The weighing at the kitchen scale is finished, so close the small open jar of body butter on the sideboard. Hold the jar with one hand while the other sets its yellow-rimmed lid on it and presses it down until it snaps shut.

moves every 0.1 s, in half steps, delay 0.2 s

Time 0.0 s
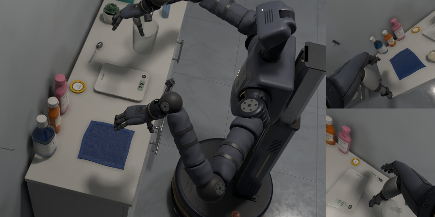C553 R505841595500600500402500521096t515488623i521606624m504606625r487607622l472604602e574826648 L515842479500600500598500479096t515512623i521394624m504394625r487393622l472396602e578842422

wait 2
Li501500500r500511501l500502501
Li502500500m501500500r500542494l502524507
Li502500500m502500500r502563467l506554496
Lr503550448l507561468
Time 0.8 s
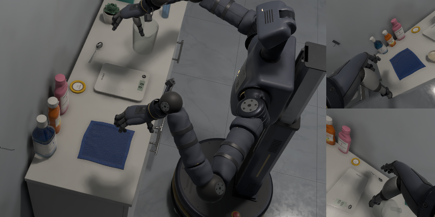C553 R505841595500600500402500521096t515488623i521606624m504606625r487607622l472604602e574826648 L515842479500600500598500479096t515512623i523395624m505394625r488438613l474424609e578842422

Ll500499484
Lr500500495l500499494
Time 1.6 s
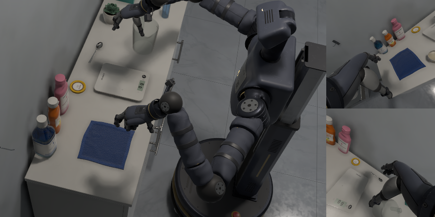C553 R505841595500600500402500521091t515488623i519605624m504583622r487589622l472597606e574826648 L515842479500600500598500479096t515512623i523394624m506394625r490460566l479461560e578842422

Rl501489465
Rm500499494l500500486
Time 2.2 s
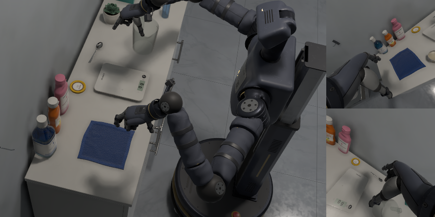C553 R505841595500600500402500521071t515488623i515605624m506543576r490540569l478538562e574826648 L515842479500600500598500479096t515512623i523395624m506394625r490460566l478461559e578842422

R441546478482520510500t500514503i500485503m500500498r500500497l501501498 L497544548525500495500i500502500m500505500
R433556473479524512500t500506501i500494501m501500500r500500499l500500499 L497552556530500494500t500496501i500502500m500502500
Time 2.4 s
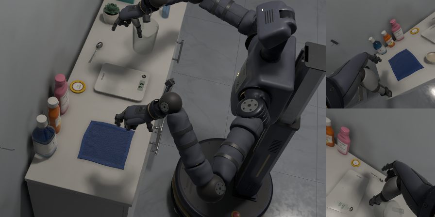C553 R502843594498600497403499524065t515492624i516602625m506544574r490540567l478539560e574828647 L515844481501600504598500479094t515508624i524402626m506398625r490460566l478461559e578843422

R427562472477526513500t500510501i500491501m501500498r500500498l500501498 L497556563533500494500t500486502i500508501m500507500r500499498l501500498
R426566471476526514500t500514500i500487500m500500497r500500497l500500497 L498560564534500493500t500500499i500500499m500502500r500499500l501500500
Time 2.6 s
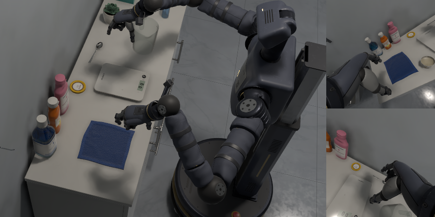C553 R496848591495599491405498531057t515497625i516595626m506544574r490541566l479539560e572831644 L515849487503599513598500479087t515504624i524403625m506400625r490460566l478461559e579845422

R427570472477526516500t500493498i500507498m500500501r500500501l500500501 L500562563536500492500t500503499i500498500l500500501
R427572472477526516500e488544458 L499564562534500493500
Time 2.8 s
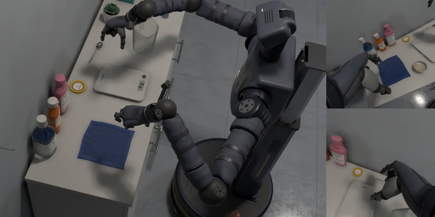C553 R487854588489598483409497540049t515503626i516590627m507544573r490540565l479539559e570836640 L514855494505597525598500479081t515500625i524406626m506403625r490460566l479461559e581847422

R430574473477526516500l500500502e487540453 L499566562534500493500
R436578474477528516500e489544449 L501568560534500493500
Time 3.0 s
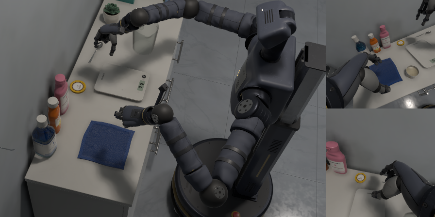C553 R479862585482595476413496549040t515509626i515584627m506544572r490540563l479539557e568841635 L514862501508592538598500479080t515500625i524405625m506404625r490460566l479461559e582850422

R439582475474528515500e491544445 L501570558534500493500
R445584477477524513500 L502568552531500493500
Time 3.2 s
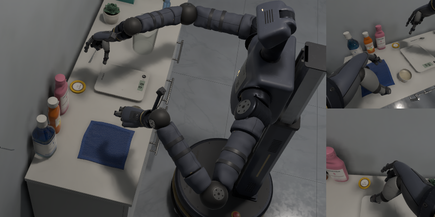C553 R471870581475592470419496558058t515497624i515596625m506543574r490540566l478539559e566845630 L514869509511587549598500479084t515503624i524403626m506404625r490459566l478461560e583855422

R456582482484520511500 L501566548530500494500
R466574487490512510500 L502560538527500493500
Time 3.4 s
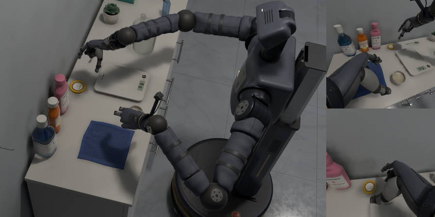C553 R464879578466587465425498566059t515496624i516597625m507544574r490540566l478539559e565850624 L515876516513579560598500479084t515503624i524403626m506404625r490459566l478461560e584860423

R477564492 L503552529523500494500
R488548496498502501500e497504475 L502540520516500499500
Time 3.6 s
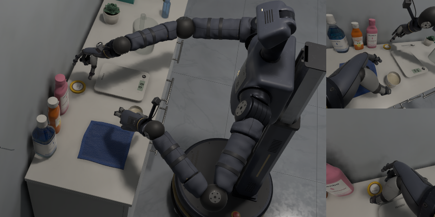C553 R459888576461584462430500572059t515496624i516597625m507544574r490540566l478539559e565854618 L515883521515571568598500478084t515503624i524403626m506404625r490459566l478461560e586866425

R496536498e496496488 L503528515512498499500
R497518499 L503516508506498498500
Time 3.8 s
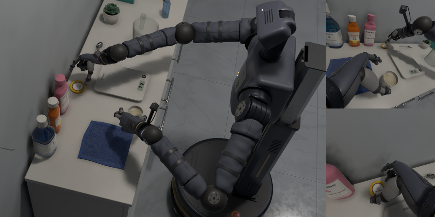C553 R456895575458582461432500573060t515496624i516597625m507544574r490540566l478539559e565857613 L515889525517565574598499478084t515503624i524403626m506404625r490459566l478461560e587871427

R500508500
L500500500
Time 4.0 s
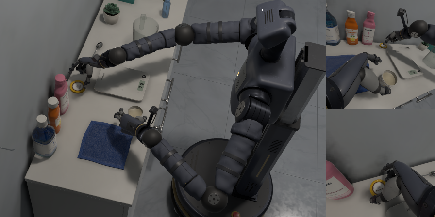C553 R455899575458582461432500573060t515496624i516597625m507544574r490540566l478539559e565856612 L515892526517561577598500479084t515503624i524403626m506404625r490459566l478461560e588874428

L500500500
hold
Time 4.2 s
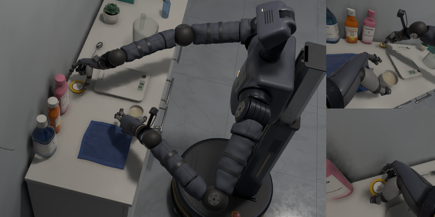C553 R455900574458582461432500573060t515496624i516597625m507544574r490540566l478539559e565857611 L515893527517560578598500479084t515503624i524403626m506404625r490459566l478461560e589874428

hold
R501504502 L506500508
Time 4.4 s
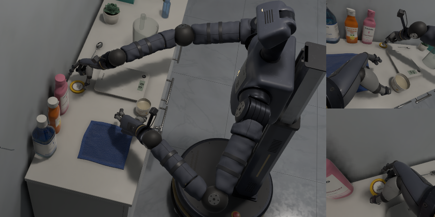C553 R455900574458582461432500573060t515496624i516597625m507544574r490540566l478539559e565857611 L515893527517560578598500479084t515503624i524403626m506404625r490459566l478461560e589874428

R501510502 L516500520
R501516502e500498500 L526506533
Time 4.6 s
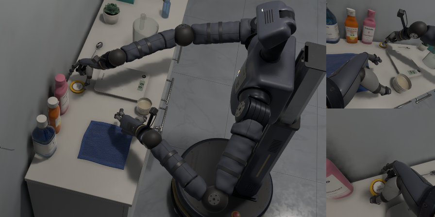C553 R455900575458582461432500573060t515496624i516597625m507544574r490540566l478539559e565857611 L515893527517560578598500479084t515503624i524403626m506404625r490459566l478461560e589874428

R501522502e499496498 L530514543500502500500
R499526503e499498496 L531526549
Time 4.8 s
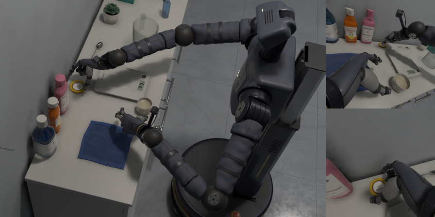C553 R455901575458582461432500573060t515496624i516597625m507544574r490540566l478539559e565857611 L517893529517560578598500479084t515503624i524403626m506404625r490459566l478461560e589875429

R500528500e500500493 L527540549
R500524500e500500493 L518546543
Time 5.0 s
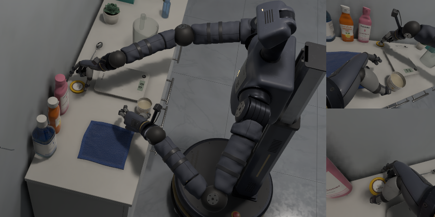C553 R455903575458582461432500573060t515496624i516597625m507544574r490540566l478539559e565857611 L520894533517560578598500479084t515503624i524403626m506404625r490459566l478461560e589878431

R500520500 L511544534
R500516500 L507536524501500502500
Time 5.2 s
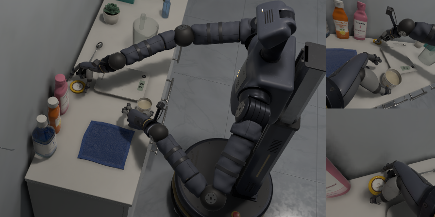C553 R455907575458582461432500573060t515496624i516597625m507544574r490540566l478539559e565857610 L523899539517560578598500478084t515503624i524403626m506404625r490459566l478461560e589882434

R500512500 L504526517
R500508500 L502516510
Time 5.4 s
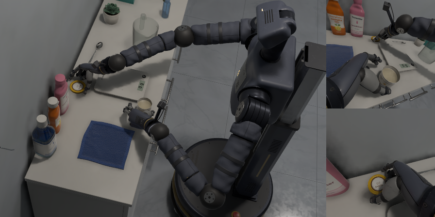C553 R455909575458582461432500573060t515496624i516597625m507544574r490540566l478539559e565857610 L524903543518560578598500478084t515503624i524403626m506404625r490459566l478461560e590886437

Rt499501501i499501501
hold
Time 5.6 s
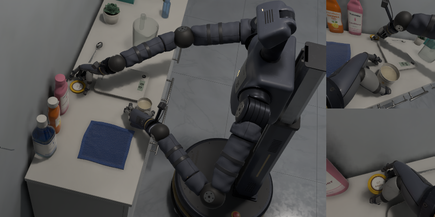C553 R455910575458582461432500573060t516495624i516597625m507544574r490540566l478539559e565857609 L525906545517560578598501478084t515503624i524403626m506404625r490459566l478461560e591889439

R500508500t498502500i499499500 Lt500499500m500501500
Rt498510500i499489500 Lt500491500i500508500m500509500
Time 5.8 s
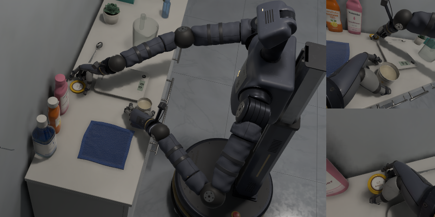C553 R455910575458582461432500573060t516495624i516598625m507544574r490540566l478539559e565857609 L525907545517560578598501478084t515503624i524403626m506404625r490459566l478461560e591889440

Rt499511500 Lt500488500i500511500m500512500
Rt498512500i499488500 Lt500489500i500510500m500512500
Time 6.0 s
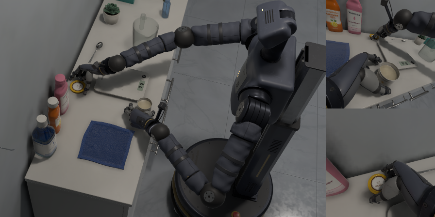C553 R455910575458582461432500573060t516496625i515598626m507544574r490540566l478539559e565857609 L525907545517560578598501478084t515503624i524403626m506404625r490459566l478461560e591889440

Rt498512500i499489500 Li500510500m501512500
Rt498511500i500488500 Lt500504500i500511500m501510500
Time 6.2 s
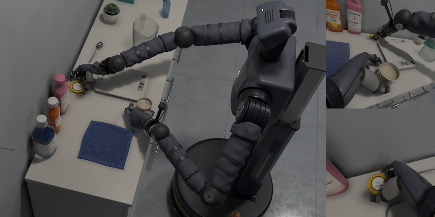C553 R455909575458582461432500573053t517501625i515593626m507544574r490540566l478539559e565857609 L525907545517560578598501478070t515495624i524411626m506411625r490459566l478461560e591889440

Rt498505500i500495500 Li500509500m500505500
Rt499512500i501488500m500500497r500500498l501500498 Lt500496500i500500499
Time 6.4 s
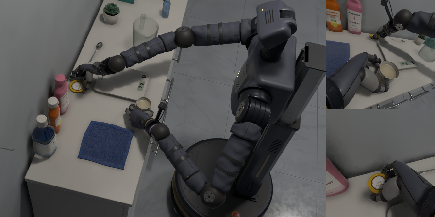C553 R455909575458582461432500573046t517505624i515590625m507544574r490540566l478539559e565857609 L525907545517560578598501478059t515491624i524416626m506418625r490459566l478461560e591889440

Rt499520498i501481499r500500497 Lt501485499i499501499m500502499r500500498l501500498
Rt499521498i501479499m500500497l501500497 Lt501477498i499504499m500506498r500500497
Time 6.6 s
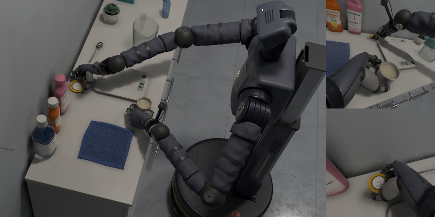C553 R455909575458582461432500573045t517506624i515588625m507544574r490540566l478539559e565857609 L525907545517560578598501478057t515495625i524422626m507424625r490459566l478461560e591889440

Rt499522498i501478499m500500497r500500497 Lt501480498i499509499m500507498l501500497
Ri501478498m500500497r500500497l501500498 Lt501480497i499514498m500511497r500500497l501500497
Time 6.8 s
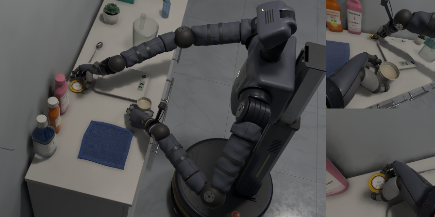C553 R455909575458582461432500573044t517507625i516588625m507544572r490540564l479539558e565857609 L525907545517560578598501478054t515491624i524420625m506424625r490459566l479461559e591889440

Rm500500497r500500497l500500498 Lr500500497
Li499514498m500511497l500500498
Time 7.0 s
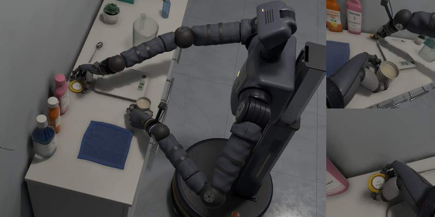C553 R455909575458582461432500573043t517508624i516588625m507544570r490540562l479539556e565857609 L525907545517560578598501478050t515487624i523420625m506424625r490459563l479461557e591889440

Rt499522498m500500497r500500497l500500498 Lr500500497l500500498
hold
R504492499500498500500m500500497r500501498l500501498 Lt502479497i499512498r499500497l500499498
R510466498500492500500
